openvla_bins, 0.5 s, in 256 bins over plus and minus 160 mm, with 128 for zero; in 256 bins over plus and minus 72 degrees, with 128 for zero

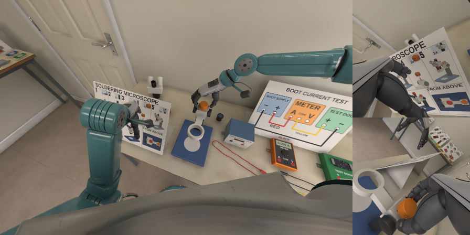R 128 -57 549, 1 57 82, -99 -9 7, 51, tips 15 14 124, 21 79 125, 4 80 125. L -154 22 476, 0 57 82, 16 81 -56, 96, tips 15 12 123, 21 -106 124, 4 -106 125. Base. Camera 646, 0 -57 -82

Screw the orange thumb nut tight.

128 128 128 128 73 50 135 128 128 128 128 128 128 128 128 128 128 128 128 128 128 128 255 128 128 128 128 128 128 128 128 128 128 128 128
